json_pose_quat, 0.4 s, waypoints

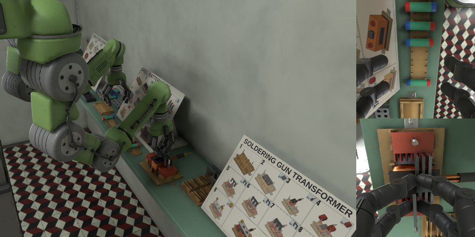R 466 -31 101, 7 0 -100, 100 1 7, 0, tips 18 -5 146, 18 8 146, -18 7 146, -18 -10 147. L 442 369 154, 0 0 -100, -100 1 0, 66, tips 18 41 146, 18 -41 146, -18 -41 146, -18 41 147. Base. Camera -44 -915 787, 49 74 -47, 85 -52 6
{"right": {"position": [0.466, -0.031, 0.101], "rotation": [0.024, 0.704, 0.710, 0.024], "gripper": 0.000, "thumb": [0.018, -0.005, 0.146], "index": [0.018, 0.008, 0.146], "middle": [-0.018, 0.007, 0.146], "ring": [-0.018, -0.010, 0.147]}, "left": {"position": [0.442, 0.369, 0.154], "rotation": [0.002, -0.703, 0.711, 0.000], "gripper": 0.066, "thumb": [0.018, 0.041, 0.146], "index": [0.018, -0.041, 0.146], "middle": [-0.018, -0.041, 0.146], "ring": [-0.018, 0.041, 0.147]}, "base": [0.000, 0.000, 0.000]}

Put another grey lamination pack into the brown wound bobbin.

{"right": {"position": [0.466, -0.032, 0.095], "rotation": [0.010, 0.704, 0.710, 0.011], "thumb": [0.018, -0.002, 0.144], "index": [0.018, 0.005, 0.145], "middle": [-0.018, 0.001, 0.144], "ring": [-0.018, -0.004, 0.144]}}
